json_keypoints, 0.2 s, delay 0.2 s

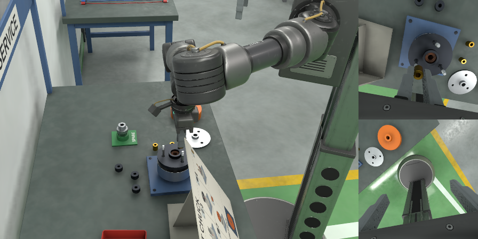R 299 -101 411, 0 0 -100, 0 -100 0, 110. L 369 370 172, 0 0 -100, 43 -90 0, 17. Base. Camera 130 1256 957, 21 -76 -61, -96 -29 3
{"right": {"points": [298.7, -100.7, 530.5, 298.7, -35.7, 410.5, 298.7, -165.7, 410.5]}, "left": {"points": [368.6, 370.0, 291.6, 376.6, 353.4, 171.6, 360.7, 386.5, 171.6]}, "base": [0.0, 0.0, 0.000]}

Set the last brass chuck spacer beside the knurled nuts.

{"right": {"points": [299.9, -100.8, 530.2, 299.8, -35.8, 410.3, 299.8, -165.8, 410.2]}, "left": {"points": [459.1, 359.4, 287.5, 463.2, 350.4, 167.5, 454.5, 368.4, 167.5]}, "base": [-0.1, 0.0, 0.000]}
